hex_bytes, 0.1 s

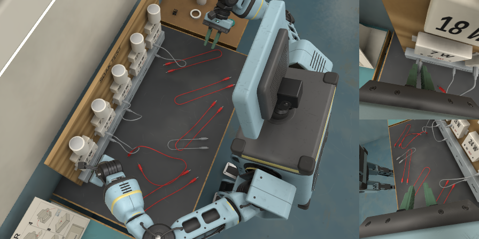R 143 1164 801, -28 78 -56, -89 0 45, 24. L -322 1285 283, -47 86 21, 39 -1 92, 11. Base. Camera 1446, 1 93 36, 100 -1 0

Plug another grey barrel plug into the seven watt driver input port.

800800800800800800C8B825801814800800800FFF800800800
